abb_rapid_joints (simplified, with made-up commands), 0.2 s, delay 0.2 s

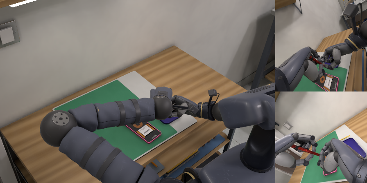R joints 53 47 -70 125 15 -27 132, 481 29 927, 0 98 -22, 100 0 0, 0, tips 17 38 106, 19 50 108, 7 44 68, -10 41 60, -21 41 55. L joints 112 40 -104 133 47 -59 82, 471 23 957, 28 -17 -95, -82 47 -32, 0, tips 18 -36 106, 18 -58 107, 6 -44 70, -10 -41 62, -21 -40 56. Torso joints 564. Base. Camera -283 470 1796, 69 -31 -66, -39 -92 2
T_ROB_R: MoveAbsJ [52.6,46.7,-69.7,125.3,15.5,-26.6,132.2], v10, fine, tool0;
T_ROB_R: g_MoveTo 0.0;
T_ROB_R: Set_thumb [17.2,37.9,105.7];
T_ROB_R: Set_index [19.3,50.2,107.6];
T_ROB_R: Set_middle [6.7,43.8,67.5];
T_ROB_R: Set_ring [-9.6,41.1,60.0];
T_ROB_R: Set_little [-21.0,40.6,54.7];
T_ROB_L: MoveAbsJ [112.4,40.0,-103.8,133.0,46.7,-59.0,82.1], v10, fine, tool0;
T_ROB_L: g_MoveTo 0.0;
T_ROB_L: Set_thumb [17.5,-35.8,105.6];
T_ROB_L: Set_index [18.4,-58.1,107.1];
T_ROB_L: Set_middle [6.5,-43.6,70.3];
T_ROB_L: Set_ring [-9.6,-41.1,62.2];
T_ROB_L: Set_little [-21.0,-40.0,56.3];
Set_torso [564.0];
Set_base [0.0,0.0,0.0];

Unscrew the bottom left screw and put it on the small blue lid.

T_ROB_R: MoveAbsJ [52.7,46.7,-69.7,125.3,15.6,-26.7,132.2], v10, fine, tool0;
T_ROB_R: Set_thumb [18.8,42.4,103.5];
T_ROB_R: Set_index [19.9,47.0,106.4];
T_ROB_R: Set_middle [6.6,43.8,67.4];
T_ROB_R: Set_ring [-9.7,41.1,59.7];
T_ROB_R: Set_little [-21.1,40.1,54.9];
T_ROB_L: MoveAbsJ [112.0,39.9,-103.9,133.1,46.1,-59.1,82.4], v10, fine, tool0;
T_ROB_L: Set_thumb [17.6,-36.4,105.1];
T_ROB_L: Set_index [18.2,-58.0,107.0];
T_ROB_L: Set_middle [6.4,-43.6,70.6];
T_ROB_L: Set_ring [-9.7,-41.2,62.2];
T_ROB_L: Set_little [-20.7,-40.0,56.1];
